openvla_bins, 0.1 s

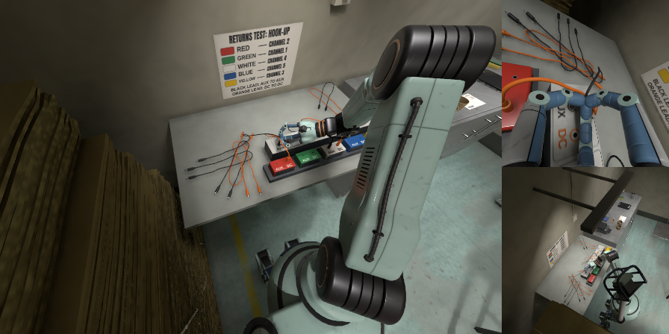R 123 -123 715, -87 12 47, 12 -88 45, 0, tips 0 -9 132, 5 4 132, -5 4 132. Base. Camera 1503, 0 -53 -85

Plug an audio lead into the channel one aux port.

128 128 128 128 128 128 0 128 116 133 142 136 136 115 136 136 128 128 128
